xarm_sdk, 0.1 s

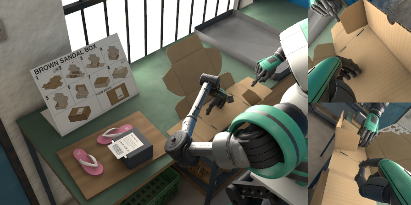R 384 -399 855, 7 27 -96, 25 93 28, 0, tips 33 78 94, 29 110 122, 6 40 64, -10 37 59, -22 38 55. L 414 -100 844, 10 14 -98, -3 99 14, 70, tips 15 -4 124, 21 -89 125, 4 -89 125, -12 -90 122, -27 -91 108. Base. Camera -189 792 1867, 54 -48 -69, -66 -75 1
right.set_servo_cartesian([383.5, -398.6, 854.7, 164.0, 0.1, 165.0])
right.set_gripper_position(0)
right.move_thumb(32.9, 78.0, 94.2)
right.move_index(28.6, 109.9, 121.7)
right.move_middle(5.7, 40.4, 63.6)
right.move_ring(-9.8, 37.3, 58.9)
right.move_little(-21.6, 37.5, 54.8)
left.set_servo_cartesian([413.9, -100.3, 843.8, 172.1, 6.1, -179.2])
left.set_gripper_position(618)
left.move_thumb(14.5, -4.4, 124.4)
left.move_index(20.8, -89.3, 125.4)
left.move_middle(4.0, -89.1, 125.1)
left.move_ring(-12.4, -90.0, 121.6)
left.move_little(-27.4, -91.3, 108.5)
base.move(0.0, 0.0, 0.0)

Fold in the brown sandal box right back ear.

right.set_servo_cartesian([402.6, -404.2, 853.5, 162.9, 0.0, 163.5])
right.move_thumb(32.8, 77.6, 94.1)
right.move_index(29.0, 110.4, 121.0)
right.move_middle(5.7, 40.4, 63.5)
right.move_ring(-9.9, 37.3, 58.6)
right.move_little(-22.0, 36.8, 55.6)
left.set_servo_cartesian([410.8, -97.7, 833.1, 170.2, 5.5, -179.8])
left.set_gripper_position(625)
left.move_thumb(14.4, -4.1, 124.0)
left.move_index(23.2, -90.4, 126.3)
left.move_middle(4.0, -88.9, 125.3)
left.move_ring(-12.5, -89.4, 121.6)
left.move_little(-27.5, -90.9, 108.5)
base.move(0.0, 0.1, 0.0)
